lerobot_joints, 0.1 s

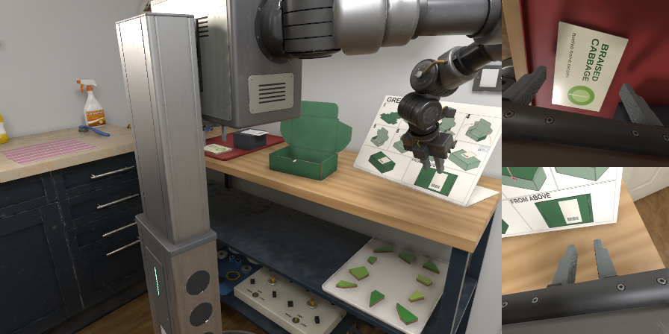R joints 94 45 -124 122 -49 -46 -22, 529 -301 119, 57 -2 -82, -4 -100 0, 26. L joints 91 77 -124 89 -57 0 18, 374 616 44, 0 0 -100, 99 11 0, 109. Torso joints 849. Base. Camera -388 -677 429, 57 75 -33, 79 -61 -3
{"right_j1.pos": 94.5, "right_j2.pos": 45.2, "right_j3.pos": -124.3, "right_j4.pos": 122.1, "right_j5.pos": -48.9, "right_j6.pos": -46.4, "right_j7.pos": -21.7, "right_grip.pos": 24, "left_j1.pos": 90.6, "left_j2.pos": 77.5, "left_j3.pos": -124.1, "left_j4.pos": 89.5, "left_j5.pos": -56.6, "left_j6.pos": 0.4, "left_j7.pos": 18.1, "left_grip.pos": 99, "t1.pos": 849.5, "forward.pos": 0.0, "left.pos": 0.0, "turn_left.pos": 0.0}

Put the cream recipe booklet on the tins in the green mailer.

{"right_j1.pos": 94.4, "right_j2.pos": 45.1, "right_j3.pos": -124.3, "right_j4.pos": 122.0, "right_j5.pos": -48.9, "right_j6.pos": -46.5, "right_j7.pos": -21.7, "right_grip.pos": 24, "left_j1.pos": 90.1, "left_j2.pos": 77.3, "left_j3.pos": -124.2, "left_j4.pos": 89.5, "left_j5.pos": -55.8, "left_j6.pos": 0.1, "left_j7.pos": 18.3, "left_grip.pos": 99, "t1.pos": 849.6, "forward.pos": 0.1, "left.pos": 0.0, "turn_left.pos": 0.0}
